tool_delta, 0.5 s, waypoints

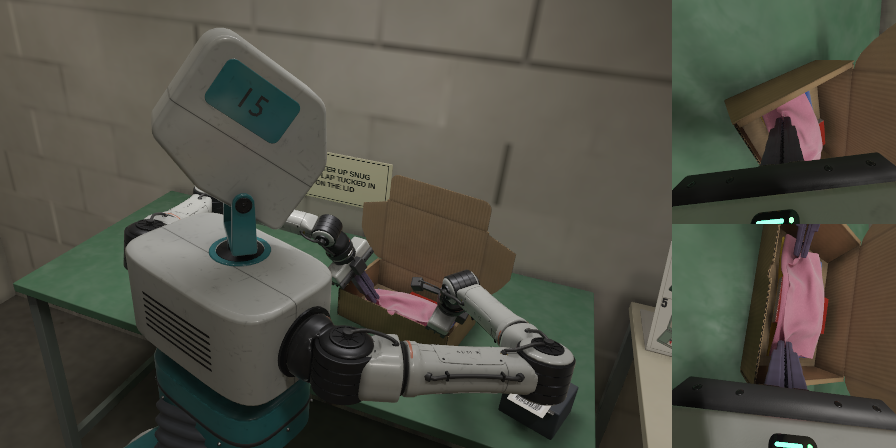R 292 846 1085, 1 83 56, 50 -49 72, 2. L 140 848 1202, 50 85 18, 59 -49 65, 2. Camera 901, 2 47 88, 100 -5 0

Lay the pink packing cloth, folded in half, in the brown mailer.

R500500499500500500518 L500500499500500500518
